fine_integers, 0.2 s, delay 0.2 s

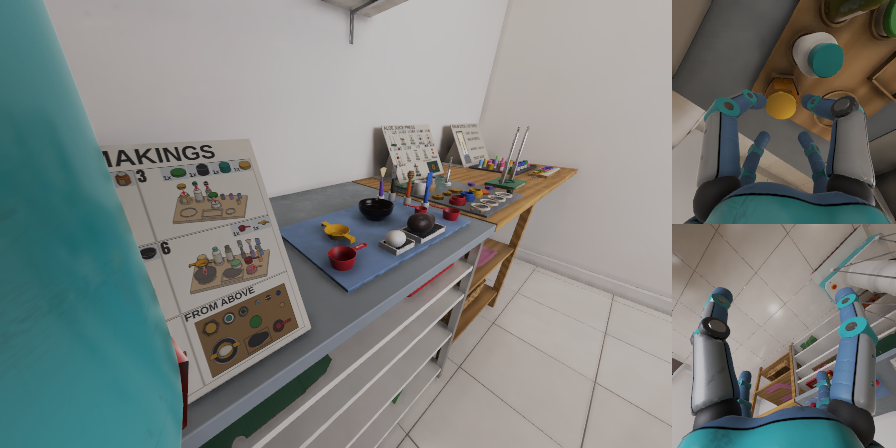R 409 -388 352, 0 0 -100, 1 100 0, 126, tips 0 -73 123, 72 0 123, 0 72 123, -72 0 123. L -48 773 133, 0 0 -100, 100 -1 0, 54, tips 0 33 123, 34 0 123, 0 -34 123, -34 0 123. Base. Head 50 25. Camera 136 71 291, 58 69 -42, 76 -64 0
40931,-38836,35202,-89,-31376,-24,12610,0,-7260,12320,7239,0,12327,0,7240,12327,-7240,0,12327,-4821,77254,13306,-22322,-22050,-28,5364,0,3343,12290,3367,0,12294,0,-3361,12329,-3355,0,12274,0,0,0,8701,4366

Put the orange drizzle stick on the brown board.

40964,-38835,35142,-88,-31368,-31,12610,0,-7253,12323,7235,0,12329,0,7235,12329,-7235,0,12329,4902,78609,16358,-22283,-22201,-38,5369,0,3415,12284,3424,0,12293,0,-3372,12323,-3277,0,12262,-13,-1,-5,8694,4366
